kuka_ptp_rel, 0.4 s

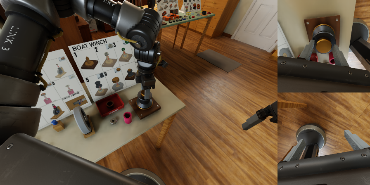R joints 127 52 -107 134 -84 25 170, 392 -324 939, 0 0 -100, 0 -100 0, 110. L joints 122 13 -118 111 -60 23 -54, 476 106 893, 0 0 -100, -86 -50 0, 51. Torso joints 594. Base. Head 18 48. Camera 125 24 1288, 64 21 -74, 31 -95 0

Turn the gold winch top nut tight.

L: PTP_REL {A1 -2.41, A2 1.13, A3 4.05, A4 -0.14, A5 -4.33, A6 -1.21, A7 44.54}
